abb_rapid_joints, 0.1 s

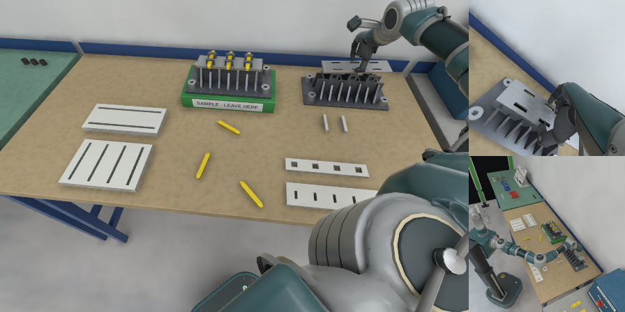R joints 102 95 -103 68 77 -53 15, 412 -737 117, -4 -4 -100, 78 -63 0, 31, tips 15 16 114, 15 78 114, 6 45 63, -10 42 56, -22 41 51. Torso joints 684. Base. Head -35 56. Camera 110 -49 543, 46 -32 -83, -57 -82 0
MoveAbsJ [101.8,95.1,-103.2,68.0,77.4,-52.8,15.2], vmax, fine, tool0;
g_MoveTo 31.0;
Set_thumb [14.9,15.7,114.1];
Set_index [14.9,78.2,114.5];
Set_middle [6.0,45.1,63.1];
Set_ring [-10.1,42.4,56.1];
Set_little [-21.7,41.5,51.2];
Set_torso [683.6];
Set_base [0.0,0.0,0.0];
Set_head [-35.0,56.0];

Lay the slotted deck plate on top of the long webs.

MoveAbsJ [101.6,95.0,-103.4,67.6,78.1,-52.5,16.3], vmax, fine, tool0;
g_MoveTo 16.0;
Set_thumb [15.7,39.7,106.2];
Set_index [18.8,54.3,105.4];
Set_middle [6.0,44.3,63.6];
Set_ring [-10.0,42.5,55.9];
Set_little [-21.2,41.2,51.4];
